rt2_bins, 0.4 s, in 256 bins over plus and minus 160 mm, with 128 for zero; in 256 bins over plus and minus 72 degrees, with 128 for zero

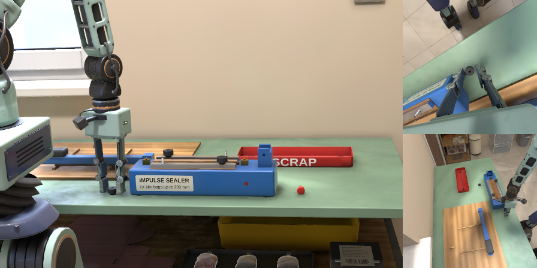R 356 -135 25, 0 1 -100, 25 97 1, 33. Base. Camera -1110 -613 504, 96 17 -23, 16 -99 -5

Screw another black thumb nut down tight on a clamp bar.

0 128 128 127 128 128 129 225 128 128 128
